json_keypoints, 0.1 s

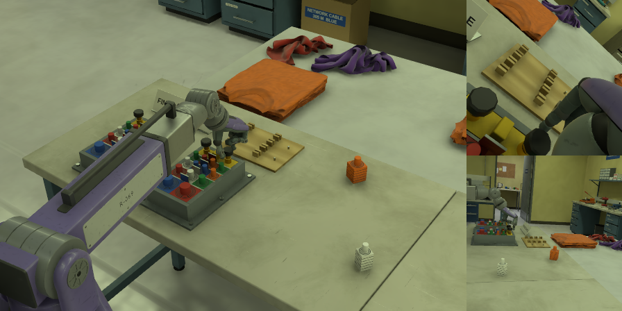R 634 355 99, -2 0 -100, 93 37 -2, 14, tips 15 24 122, 15 71 123, 6 36 81, -8 30 75, -18 32 65. Base. Camera -58 -935 1115, 39 72 -58, 87 -50 -3
{"arm": {"points": [636.4, 355.7, 219.0, 618.4, 349.1, 99.3, 650.2, 361.9, 98.7], "thumb": [14.9, 23.7, 122.2], "index": [15.1, 70.5, 123.1], "middle": [6.3, 35.5, 80.9], "ring": [-8.1, 29.8, 74.6], "little": [-17.5, 31.5, 64.8]}, "base": [0.0, 0.0, 0.000]}

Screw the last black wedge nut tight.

{"arm": {"points": [636.5, 355.7, 219.1, 618.7, 349.1, 99.4, 650.2, 361.7, 98.8], "thumb": [2.7, 25.3, 122.3], "index": [26.3, 68.9, 123.1], "middle": [6.3, 35.4, 80.9], "ring": [-8.1, 29.8, 74.7], "little": [-17.4, 31.6, 64.3]}, "base": [0.1, 0.0, 0.000]}
